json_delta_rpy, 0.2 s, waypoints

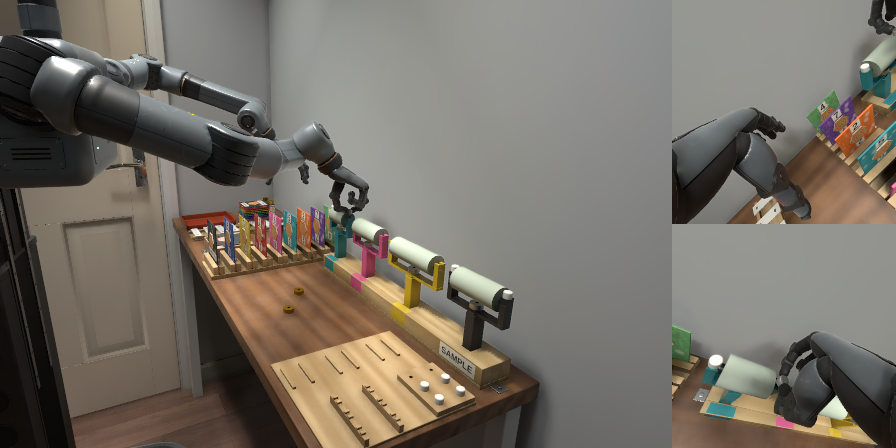R 676 55 174, 0 1 -100, 100 -7 0, 2, tips 17 32 107, 25 57 109, 6 44 64, -13 42 57. L 565 361 208, 0 0 -100, -100 -2 0, 96, tips 17 13 122, 29 -106 123, 6 -107 125, -18 -107 121. Base. Camera 325 -980 476, 28 92 -29, 96 -28 2

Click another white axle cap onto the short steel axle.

{"right": {"position": {"x": 1.2, "y": -1.2, "z": -3.2}, "grip": 0.00, "thumb": {"thumb_x": 1.6, "thumb_y": 6.5, "thumb_z": -2.3}, "index": {"index_x": -1.0, "index_y": -7.6, "index_z": -4.5}, "middle": {"middle_x": 0.0, "middle_y": 0.0, "middle_z": -0.1}, "ring": {"ring_x": 0.2, "ring_y": -0.7, "ring_z": 0.4}}, "left": {"position": {"x": 0.0, "y": -0.4, "z": 0.1}}}
